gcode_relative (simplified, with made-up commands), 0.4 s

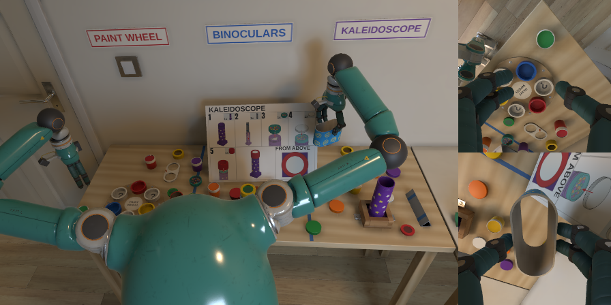R 424 -501 242, 3 1 -100, 96 29 3, 46, tips 0 -32 145, 12 32 147, -12 31 147. L 390 360 205, -1 0 -100, 88 48 0, 50, tips 0 34 145, 12 -33 146, -12 -33 147. Base. Camera -467 -78 984, 74 -6 -67, -14 -99 -7

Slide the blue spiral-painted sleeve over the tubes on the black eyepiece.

T1 G91 G1 X4.5 Y90.8 Z3.2 A0.0 B-1.0 C-6.2 S43.2
T2 G91 G1 X0.0 Y0.0 Z0.0 A0.0 B0.0 C0.0 S50.8
